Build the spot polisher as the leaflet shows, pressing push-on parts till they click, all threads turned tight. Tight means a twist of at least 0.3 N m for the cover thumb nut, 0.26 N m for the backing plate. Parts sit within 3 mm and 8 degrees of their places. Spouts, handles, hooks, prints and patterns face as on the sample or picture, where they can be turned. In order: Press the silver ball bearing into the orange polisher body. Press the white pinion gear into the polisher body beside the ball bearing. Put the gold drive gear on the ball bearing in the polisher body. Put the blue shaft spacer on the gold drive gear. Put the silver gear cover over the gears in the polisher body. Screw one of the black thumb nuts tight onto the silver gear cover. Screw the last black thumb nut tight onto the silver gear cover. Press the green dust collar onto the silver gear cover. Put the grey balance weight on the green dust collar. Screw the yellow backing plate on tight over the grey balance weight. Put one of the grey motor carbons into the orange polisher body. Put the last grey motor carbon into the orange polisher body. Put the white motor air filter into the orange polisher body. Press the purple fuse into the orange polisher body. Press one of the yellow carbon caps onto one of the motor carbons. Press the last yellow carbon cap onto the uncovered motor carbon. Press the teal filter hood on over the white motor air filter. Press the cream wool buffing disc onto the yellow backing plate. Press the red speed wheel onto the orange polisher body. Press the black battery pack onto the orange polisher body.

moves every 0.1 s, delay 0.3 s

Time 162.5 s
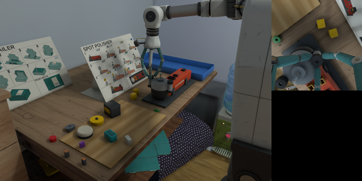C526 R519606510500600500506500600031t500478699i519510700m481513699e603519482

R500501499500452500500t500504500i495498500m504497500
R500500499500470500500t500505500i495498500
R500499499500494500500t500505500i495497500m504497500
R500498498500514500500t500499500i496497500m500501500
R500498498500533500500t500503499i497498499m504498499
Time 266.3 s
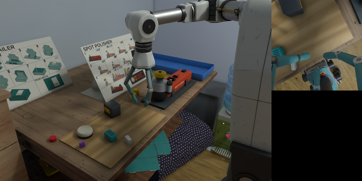C526 R505606436500600501600500496035t500476699i521512699m480512699e581523483

R483535465500477501500
R491533479500484501500
R497522491
R500510497
hold
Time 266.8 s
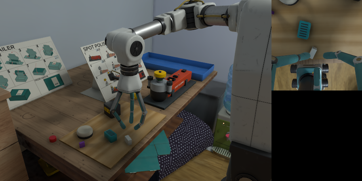C526 R493620415501600500590499543035t500476699i521512699m480512699e554531476

hold
R500499499
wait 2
R500507499500499500500
R500515499
R500519499
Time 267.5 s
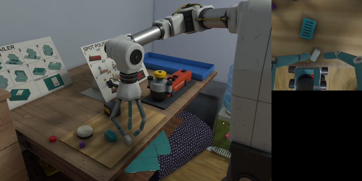C526 R493623415500600500589500545035t500476699i521512699m480512699e554532476

R500517499
R500511499
R500505498
hold
hold
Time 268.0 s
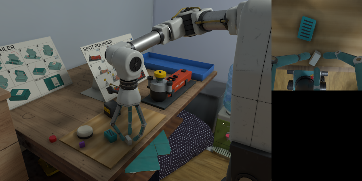C526 R493630415500600500589500546035t500476699i521512699m480512699e554535475

R500499499t500502500i498499500m502499500
Rt500505500i496498500m504498500
Ri496498500m504498500
Rt500504500i496498500m504498500
Rt500501500i498499500m501499500
Rt500501500i499499500m501499500
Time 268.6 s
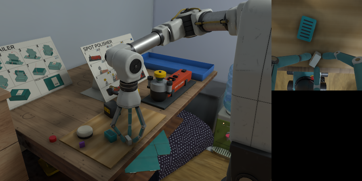C526 R493630415500600500589500546027t500481699i517510699m483510699e554536475

Rt500501500i499499500m501499500
hold
Ri498499500m501499500
hold
Rt500502500m501499500
hold
Rm502499499
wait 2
R501500499m500499500
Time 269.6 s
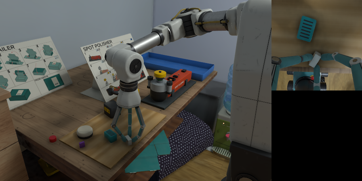C526 R493630415500600500589500546021t500483700i514509700m485509700e554536475

hold
hold
Rm501499500
hold
hold
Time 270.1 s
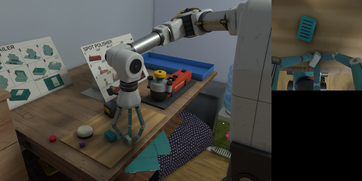C526 R493630415500600500589500546021t500483700i514509700m486509699e554536475

R500488499
R501476501500499500500
R503461507500498500500
R508454516500497500500e522473512
R515453529500496500500e536472515
R520458539500496500500e547474516
R525466547500495499500
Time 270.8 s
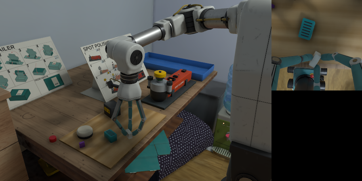C526 R494622416500600500588500547021t500483700i514509700m486509699e555533476

R526473551500494499500
R527477553500494499500
R527478553501494500500
R527478553501493500500
R527479553501493500500
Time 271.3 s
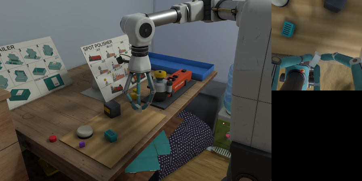C526 R503606435500600499584500554021t500483700i514509700m486509699e575522483

R527479554500493500500e549492496
R527479554500493500500e545492494
R527479554500493499500
R527478554501493500500
R527479554501493500500i500499500
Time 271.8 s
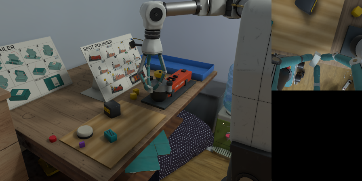C526 R516597460499600499578501562021t500483700i514509700m486509699e599519483

R527478554501492500500
R527478553501492499500
R527479553501493499500
R527480554501494500500
R527481555500494500500
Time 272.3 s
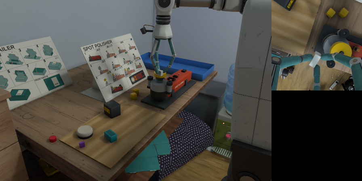C526 R528588484499600500570501571021t500483700i514509700m486509699e616517480

R528484555500494500500
R528489555501494500500
R528501553501495499500t500501500
R525514549501495499500
R518533535
